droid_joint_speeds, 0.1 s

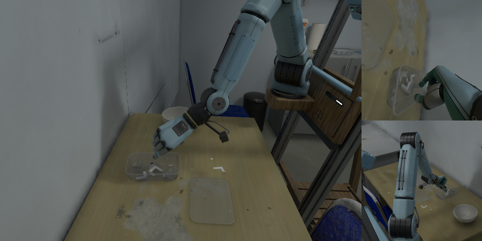R joints -52 38 -8 116 35 -28 -63, 749 332 69, 55 -29 -79, 51 86 4, 10, tips 15 28 124, 16 64 126, 6 44 70, -10 41 62, -22 40 56. Torso joints 536. Camera 660 990 524, 3 -89 -45, -100 -5 2

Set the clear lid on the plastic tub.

[-0.06, -0.06, -0.06, 0.00, 0.07, 0.06, -0.07, 0.91, 0.000, 0.000, 0.000, 0.000, 0.000, 0.000, 0.000, 0.005, 0.011, 0.001, -0.003, 0.013, 0.000, 0.000, 0.000, 0.000]
